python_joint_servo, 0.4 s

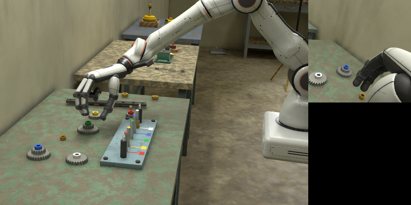R joints -5 36 91 72 46 -104, 759 257 100, 7 44 -90, 76 55 33, 46, tips 21 33 177, 33 100 178, 9 100 178, -14 57 94, -30 55 84. Torso joints 497. Base. Camera 272 1616 628, 19 -93 -32, -97 -22 5
arm.servo_j([-0.094, 0.634, 1.580, 1.263, 0.797, -1.810])
arm.gripper.move(0.046)
arm.move_thumb(0.021, 0.033, 0.177)
arm.move_index(0.033, 0.100, 0.178)
arm.move_middle(0.009, 0.100, 0.178)
arm.move_ring(-0.014, 0.057, 0.094)
arm.move_little(-0.030, 0.055, 0.084)
torso.move(0.497)
base.move(0.000, 0.000, 0.000)

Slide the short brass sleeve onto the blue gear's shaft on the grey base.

arm.servo_j([-0.187, 0.783, 1.279, 0.829, 0.659, -1.325])
arm.move_thumb(0.021, 0.034, 0.177)
